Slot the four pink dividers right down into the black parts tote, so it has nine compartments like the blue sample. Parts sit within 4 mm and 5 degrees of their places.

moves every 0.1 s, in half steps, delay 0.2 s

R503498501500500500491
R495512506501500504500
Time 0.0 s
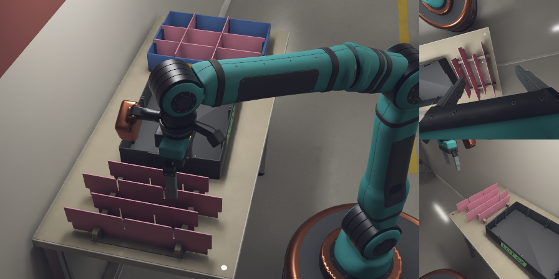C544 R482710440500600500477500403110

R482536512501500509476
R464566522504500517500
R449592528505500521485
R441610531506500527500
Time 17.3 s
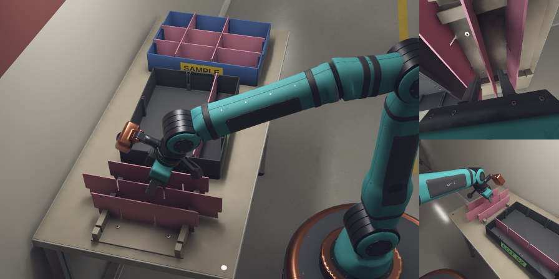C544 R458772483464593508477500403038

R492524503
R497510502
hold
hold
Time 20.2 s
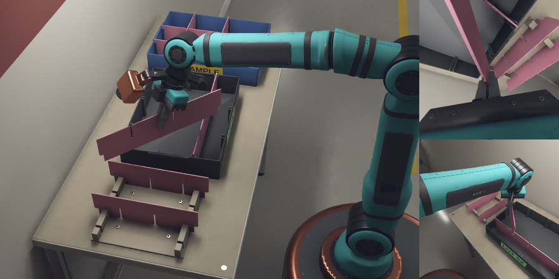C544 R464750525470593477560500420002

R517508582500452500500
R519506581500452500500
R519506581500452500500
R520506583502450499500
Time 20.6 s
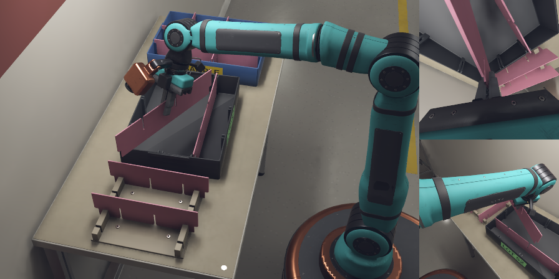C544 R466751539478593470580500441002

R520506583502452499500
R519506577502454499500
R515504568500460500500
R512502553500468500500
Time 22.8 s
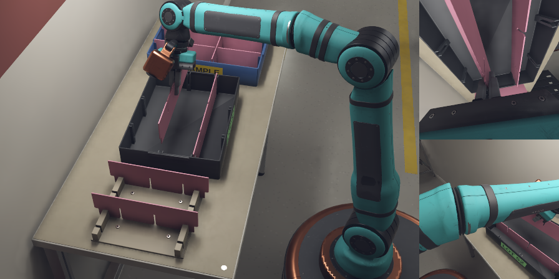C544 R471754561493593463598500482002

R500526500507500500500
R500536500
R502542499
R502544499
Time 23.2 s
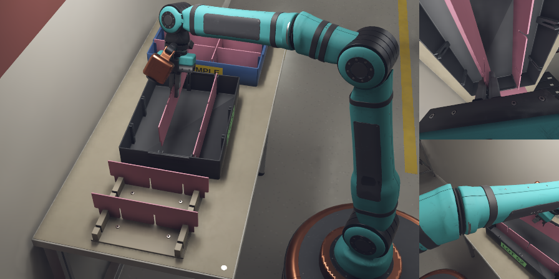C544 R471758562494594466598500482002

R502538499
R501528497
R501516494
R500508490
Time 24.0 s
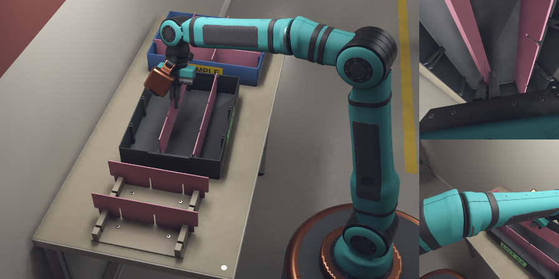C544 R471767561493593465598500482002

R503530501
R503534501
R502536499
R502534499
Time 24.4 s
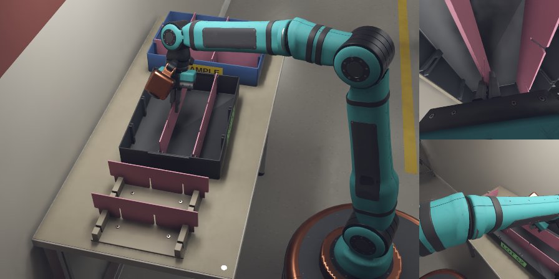C544 R471772561493593463598500482002

R502528499
R502522499
hold
hold
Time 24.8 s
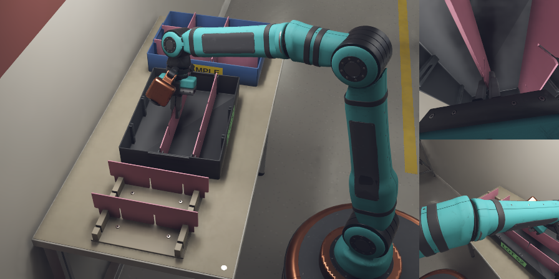C544 R471778561493593464598500482002

hold
R502500499500500500514
hold
hold
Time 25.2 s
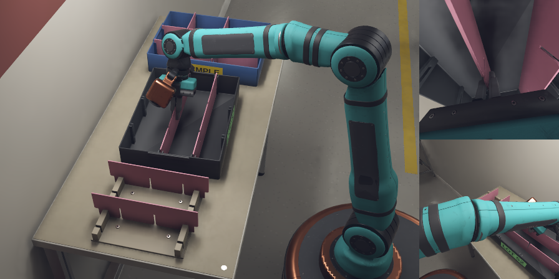C544 R471778561493593464598501482016

hold
hold
hold
R501470497500500500508
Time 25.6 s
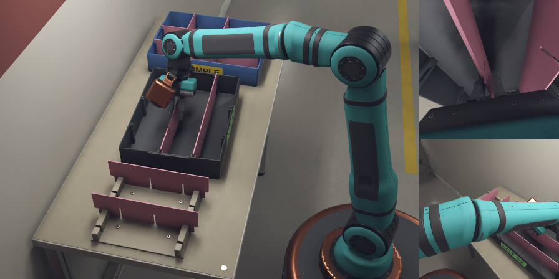C544 R471779561493593463598500482016

R501440494500500500518
R502408484502508499500
R501398473505518497504
R500412457507530495500
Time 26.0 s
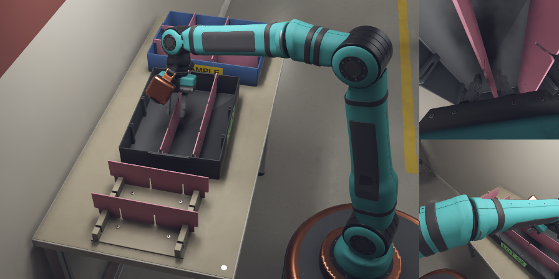C544 R471771561493593464598500481034

R499436442508538494500
R499462435507544493500
R500476432507546495500
R498486433507546495500
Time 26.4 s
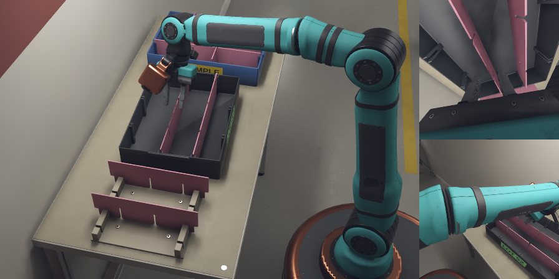C544 R471759552489595470592498461038

R498492433506546498500
R498494433506546498500
R500498432506546498500
R500498432504546499500
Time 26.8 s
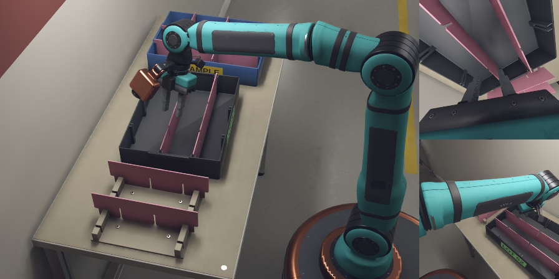C544 R470757541484596477578498437038

R500498432503546501500
R499498435504546502500
R501498434504548502500
R500500432502548503500
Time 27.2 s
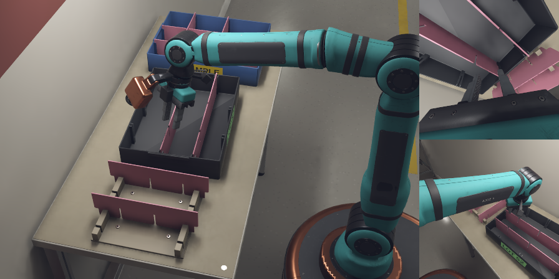C544 R470757530480597484558499418038

R500498432501546504500
R498498433502546506500
R499498435502546506500
R499498435500546507500
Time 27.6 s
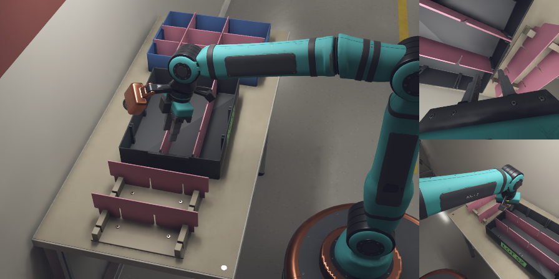C544 R469758519474596492533501406038

R501498434498546508500
R498498433498546508500
R498500433498546508500
R500498440497542509500
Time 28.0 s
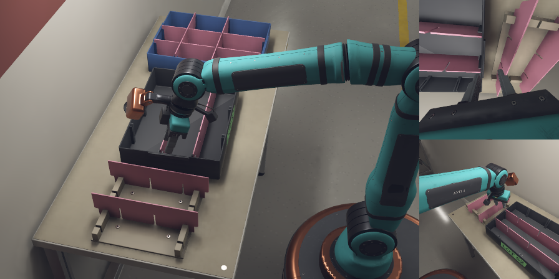C544 R469758508469595500506502400038

R500498447497538509500
R501496458498530508500
R500498468499522506500
hold
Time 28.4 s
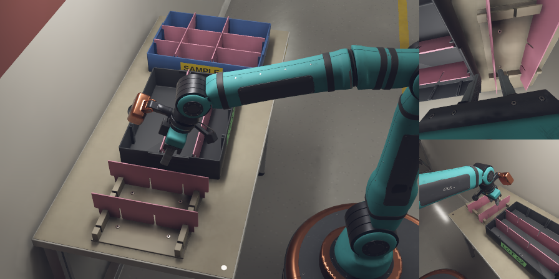C544 R468758498465594507482501402038

hold
hold
R502498499
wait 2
R503498501
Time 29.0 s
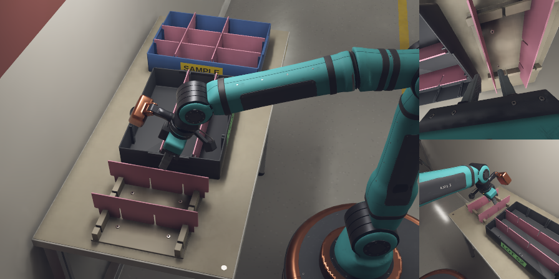C544 R468758496465593508477500403038

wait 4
R502498503
hold
hold
hold
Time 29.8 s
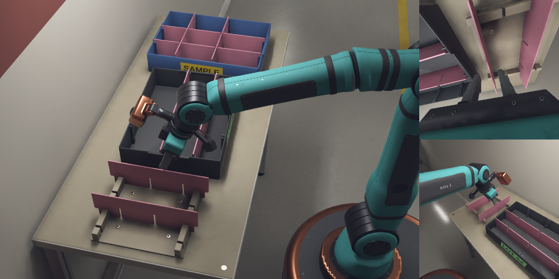C544 R468758496465593508477500403038

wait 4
R496522501
R489548502
R481574504
R475580505
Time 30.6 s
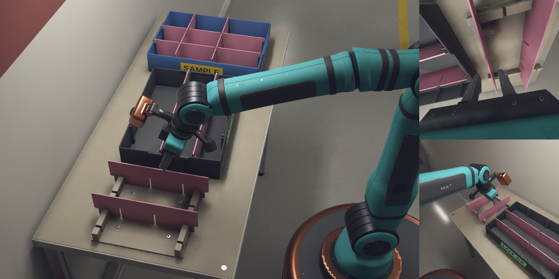C544 R467761496465593508477500403038

R476572507
R480558506
R486538505
R492524503
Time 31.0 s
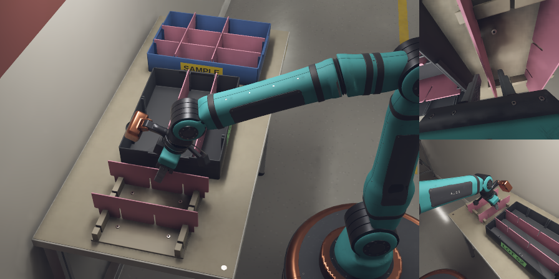C544 R463774497465593508477500403038

hold
R500502500
hold
R502496499501500502462
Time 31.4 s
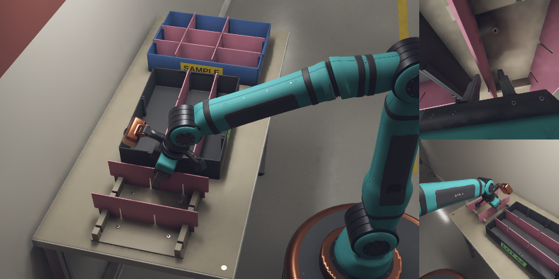C544 R462778498465593508477500403038

hold
hold
R503498501
hold
hold
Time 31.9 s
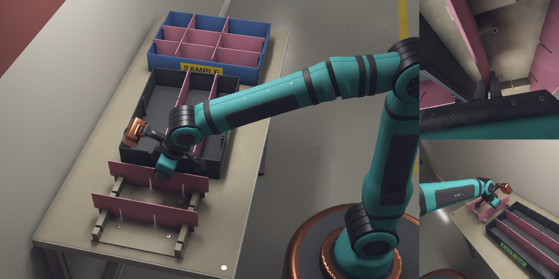C544 R462778497464593509477500403002

R501474502
R501448502
R501406502
R505382507
R508370526
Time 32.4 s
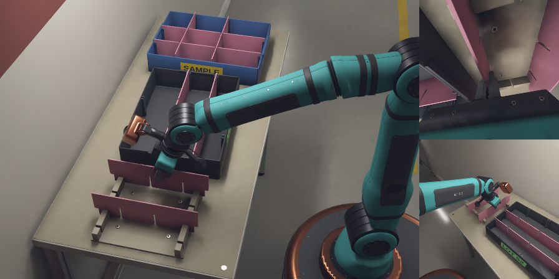C544 R462773498464593509477500403002

R516380552500498500500
R525414587
R531454612500496500500
R536490631500496500500
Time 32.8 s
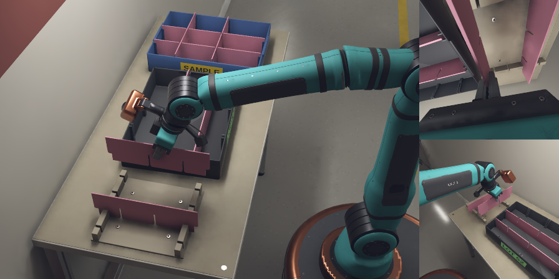C544 R463752503464593508478500402002

R535510633500496500500
R535518626501496502500
R532520611
R526514588
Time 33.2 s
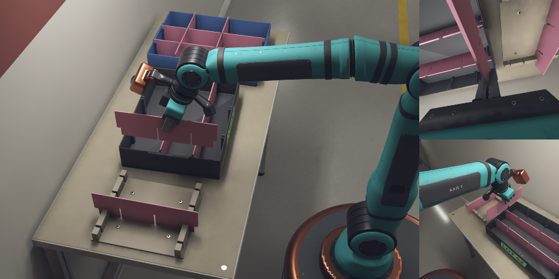C544 R469750524464593507480499402002

R519510564502498499500
R511506538
hold
hold
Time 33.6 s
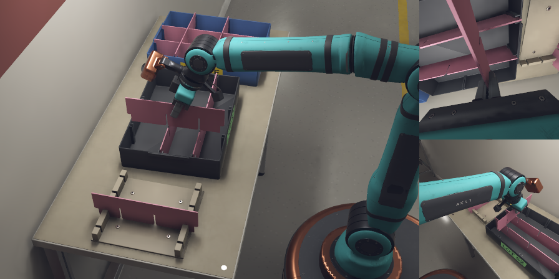C544 R473753539464593506482500402002

hold
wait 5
R503504498499500496500
R503512498497500492500
R503526498498500489500
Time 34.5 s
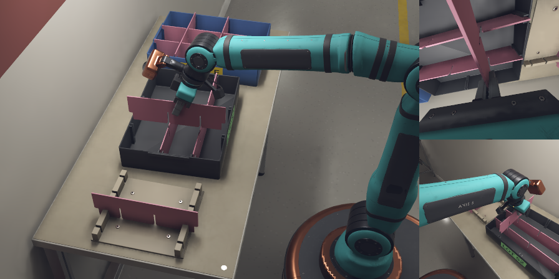C544 R473753540464593507482500402002

R503536498499500491500
R503542498
R502544499
R502538499
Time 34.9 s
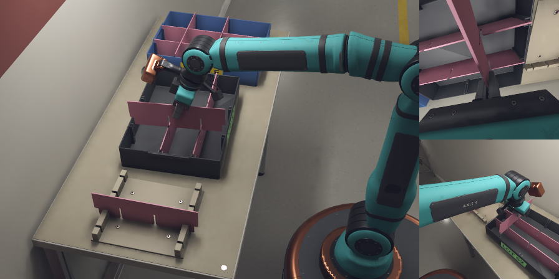C544 R473758540469595506482500402002

R500528500
R498516501
R496510501499500503500
R496508501499500506500
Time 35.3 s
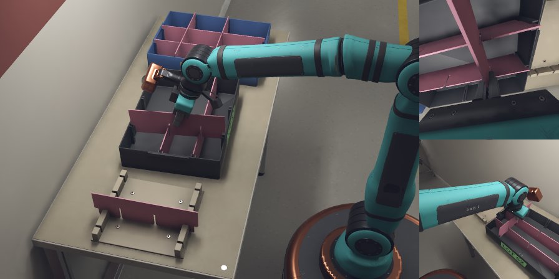C544 R473765540469595506482500402002

R500512500501500509500
R502516499
R506522498
R504530499
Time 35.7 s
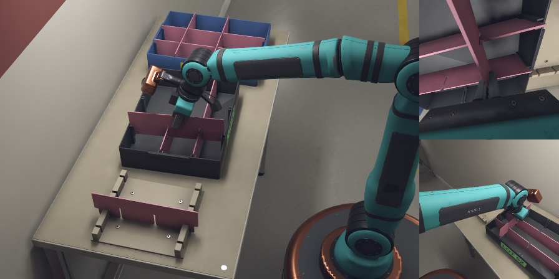C544 R473767540467594506482500402002

R504536499
R503538498
R503536498500500500500
R503528498
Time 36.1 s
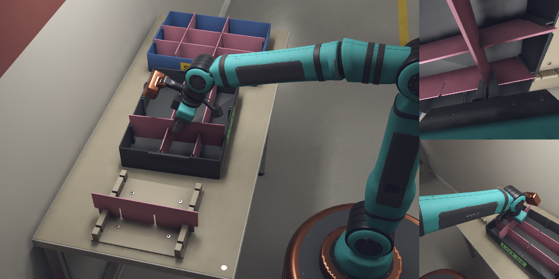C544 R473772540465594506482500402002

R503520501
R503512501
hold
hold
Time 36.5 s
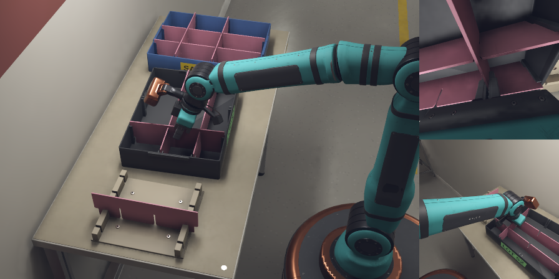C544 R473778540465594506482500402002

hold
R502500499499500498514
hold
hold
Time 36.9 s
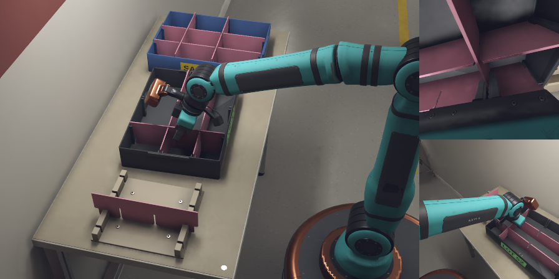C544 R473778540464593506482500402008

hold
hold
hold
hold
hold
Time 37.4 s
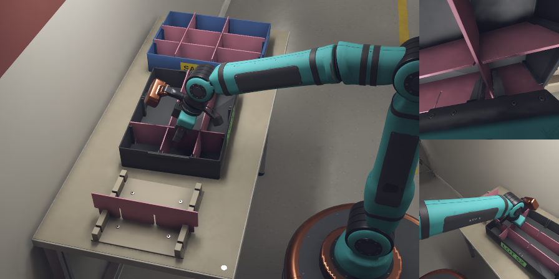C544 R473778540465593506482499402016

R502496499
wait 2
R502470499500500500507
R502442496500500500519
R499408484
R496396466500502500504
R487408434
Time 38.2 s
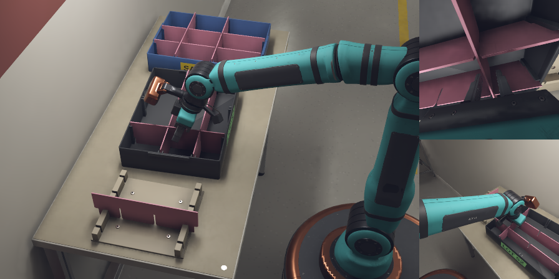C544 R473773539465594506482499402035

R480432403501502502500
R474460380501502502500
R473478371
R473492368501502502500
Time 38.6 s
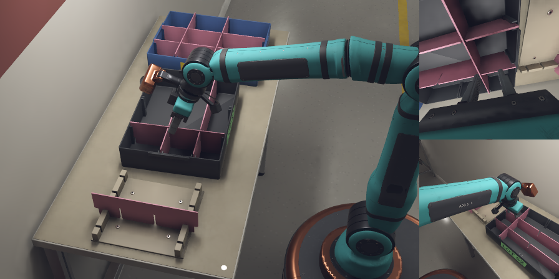C544 R470758528465593507481500402039

R473498368499502503500
R474500365
R474500365498502501500
R474502365498502501500
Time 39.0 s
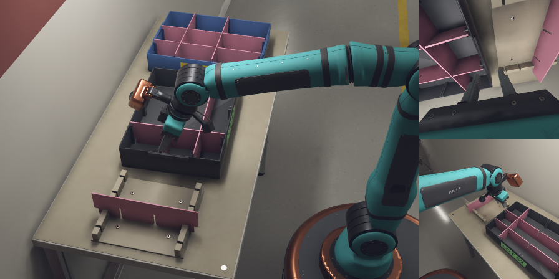C544 R465757506464593508479501402039

R474504370498502501500
R475504379498502501500
R477500392499502503500
R483500415
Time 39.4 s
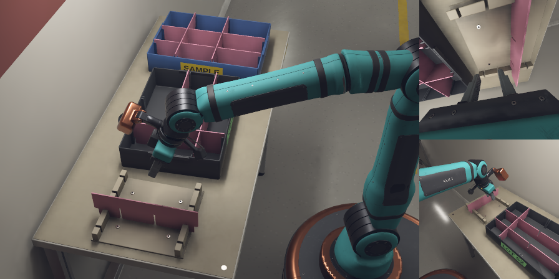C544 R460757483464593509478500402039

R489500437
R495498465
hold
R501498497
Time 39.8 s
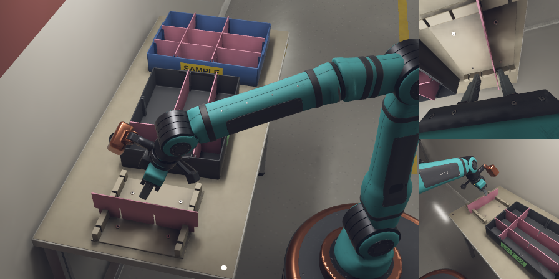C544 R457758469463592509477500403039

hold
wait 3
R502498503
hold
hold
